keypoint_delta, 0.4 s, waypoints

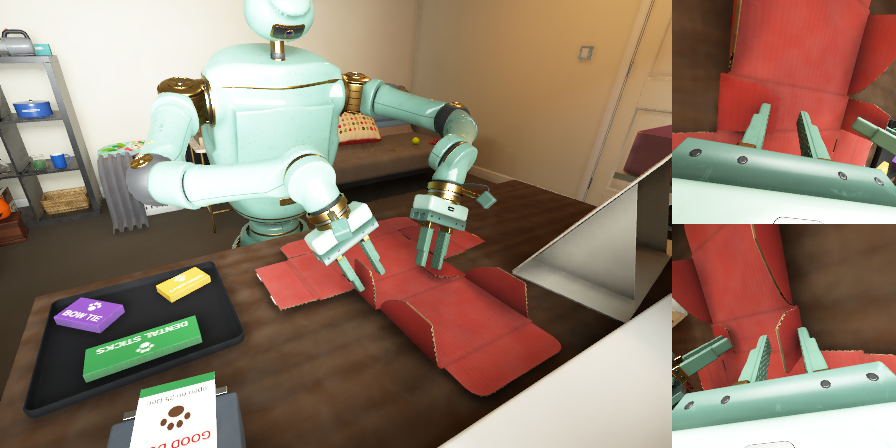R 57 355 505, 49 87 -5, -78 41 -47, 37. L 183 370 575, -22 86 -45, -81 -42 -40, 36. Base. Camera 404, 0 45 89, 100 0 0

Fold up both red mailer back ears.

R543512524498502498505498502 L499508501497498498504502501 B500500500
